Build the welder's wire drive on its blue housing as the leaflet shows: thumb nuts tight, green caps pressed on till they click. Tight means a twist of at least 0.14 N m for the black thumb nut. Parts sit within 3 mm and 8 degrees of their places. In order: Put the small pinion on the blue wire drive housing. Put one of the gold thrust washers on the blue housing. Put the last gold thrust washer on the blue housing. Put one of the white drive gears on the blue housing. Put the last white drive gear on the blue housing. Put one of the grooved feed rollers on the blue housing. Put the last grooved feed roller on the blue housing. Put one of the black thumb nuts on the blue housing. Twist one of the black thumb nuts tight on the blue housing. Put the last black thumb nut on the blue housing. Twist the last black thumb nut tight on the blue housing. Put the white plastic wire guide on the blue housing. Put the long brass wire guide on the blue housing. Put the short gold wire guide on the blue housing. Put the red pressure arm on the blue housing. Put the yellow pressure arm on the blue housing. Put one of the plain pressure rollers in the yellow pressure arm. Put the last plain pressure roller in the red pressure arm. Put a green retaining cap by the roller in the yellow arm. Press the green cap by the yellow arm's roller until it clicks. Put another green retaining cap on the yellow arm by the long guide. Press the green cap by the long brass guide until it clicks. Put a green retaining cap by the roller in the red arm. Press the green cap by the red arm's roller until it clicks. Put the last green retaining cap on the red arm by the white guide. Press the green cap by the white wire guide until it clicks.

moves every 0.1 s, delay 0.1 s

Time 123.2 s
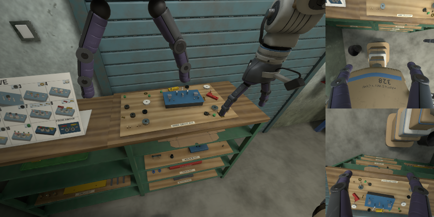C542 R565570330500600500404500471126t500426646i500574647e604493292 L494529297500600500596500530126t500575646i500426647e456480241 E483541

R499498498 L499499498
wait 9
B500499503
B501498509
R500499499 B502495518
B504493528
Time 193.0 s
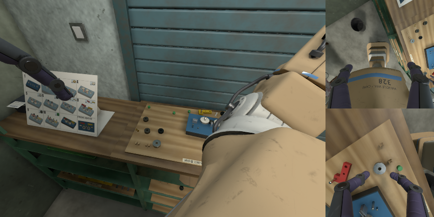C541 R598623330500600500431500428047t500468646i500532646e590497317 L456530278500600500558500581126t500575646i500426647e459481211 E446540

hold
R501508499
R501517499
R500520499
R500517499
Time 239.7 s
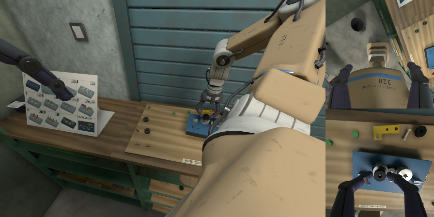C541 R557616373500600500600500493031t500476646i500524647e581508339 L456530278500600500558500581126t500575646i500426647e459480210 E446540

R500499498500437500500
R500498499501449500500t500505500i500495500
R500498499500472500500t500501500i500498500
R500498499500491500500t500505498i500493497
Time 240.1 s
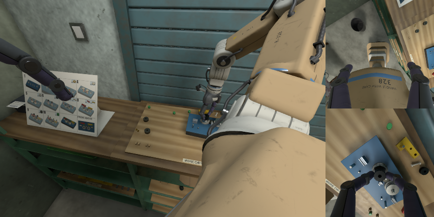C541 R556616373500600500576500565024t500480647i500521647e577505339 L456530278500600500558500581126t500575646i500426647e459480210 E446540

Rt500510496i500485494
Rt500514494i500480492
R500498498500511500500
R500498498500535500500t500513495
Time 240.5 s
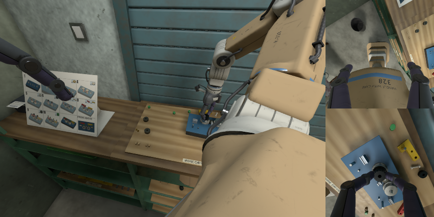C541 R556616373500600500574500567021t500481646i500519646e577505339 L456530278500600500558500581126t500575646i500426647e459480210 E446540

R501498499500554500500
R501498499500562500500
R500498498500562500500
R500498498500564500500
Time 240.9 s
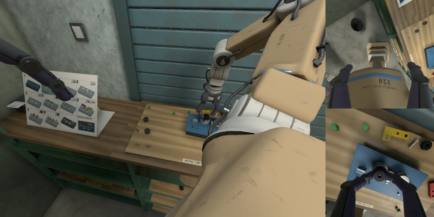C541 R557617373500600500600500499021t500481646i500519646e580507339 L456530278500600500558500581126t500575646i500426647e459480210 E446540

R500498498500564500500
R500498498500564500500
R500498498500562500500
R500498499500562500500
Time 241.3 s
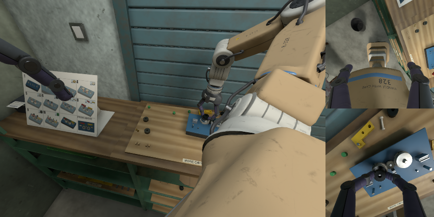C541 R556617373500600500560500420021t500481645i500519646e583511338 L456530278500600500558500581126t500575646i500426647e459480210 E446540

R500498499500562500500
R500498499500563500500
R500498499500562500500
R500498499500563500500
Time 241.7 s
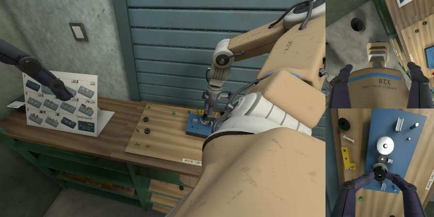C541 R556617373500600500476500403021t500481645i500519646e586514338 L456530278500600500558500581126t500575646i500426647e459480210 E446540

R500498499500563500500
R500498499500563500500
R500498499500563500500
R500498499500563500500
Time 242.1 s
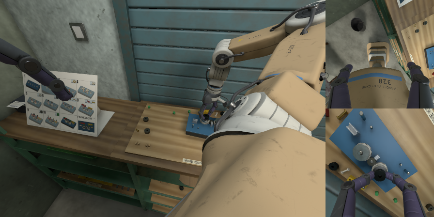C541 R557617373500600500409500458021t500481645i500519646e588517338 L456530278500600500558500581126t500575646i500426647e459480210 E446540

R500498499500563500500
R500498499500562500500
R500498499500562500500
R500498499500563500500
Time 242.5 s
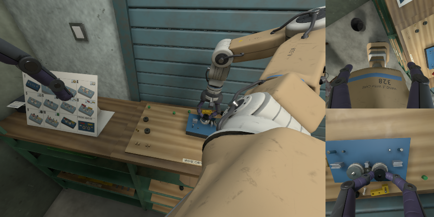C541 R556617373500600500411500545021t500481646i500519646e589520339 L456530278500600500558500581126t500575646i500426647e459481210 E446540

R500498499501563500500t500507498i500490497
R500498499501563500500t500501500i500499500
R500498498500540501500t500498500i500502500
R500498498500494501500t500497500i500504500
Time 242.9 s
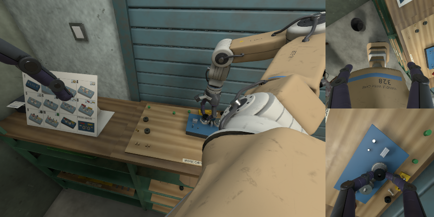C541 R556617373500600501477500597024t500479646i500520647e590522338 L456530278500600500558500581126t500575646i500426647e459481210 E446540

R500498499500455500500t500498499
R500498499500439499500
R500499498500438499500t500499500
R500499498501438500500i500501500
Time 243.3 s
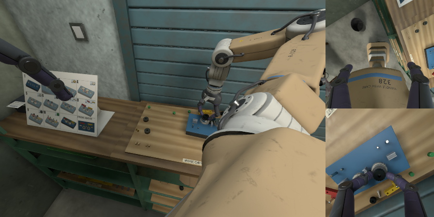C541 R556617373500600500426500567029t500477645i500523646e590521338 L456530278500600500558500581126t500575646i500426647e459480210 E446540

R501498498501437500500
R501498498500437500500t500499500
R500498498500437500500
R500498499500438500500
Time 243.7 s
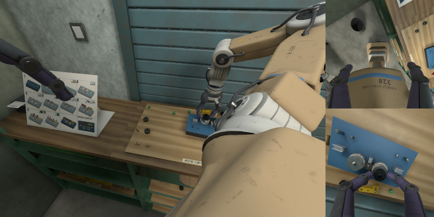C541 R556617373500600500401500485031t500476646i500523646e589518338 L456530278500600500558500581126t500575646i500426647e459480210 E446540

R500498499500437500500
R500498499501438500500
R500498498501437500500
R501498498501437499500e496496501
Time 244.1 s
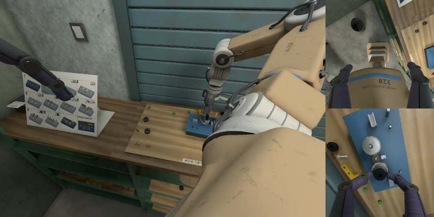C541 R556617373499600500451500413031t500475646i500523646e587515338 L456530278500600500558500581126t500575646i500426647e459480210 E446540

R500498498500438500500
R500498499500438500500
R500498499501437500500
R500498499501436500500
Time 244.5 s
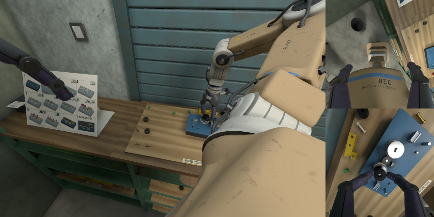C541 R556616373500600500537500407031t500475646i500523646e585513339 L456530278500600500558500581126t500575646i500426647e459480210 E446540

R501498498500438500500
R501498498500438500500
R500498498501438500500
R500498499501438500500
